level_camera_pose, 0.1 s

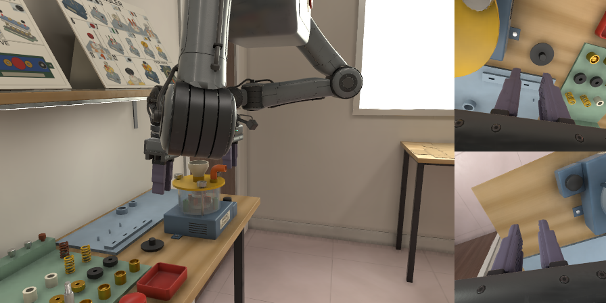R 6 242 1057, -1 100 0, -48 0 -88, 25. L -163 239 795, -10 99 -3, -25 -6 -97, 27. Base. Camera 383, 0 19 98, 100 1 0
R501560514499600500452500412025 L459560449490599497475494403027 B500500500

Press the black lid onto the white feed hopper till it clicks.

L456572444495600499486498401027
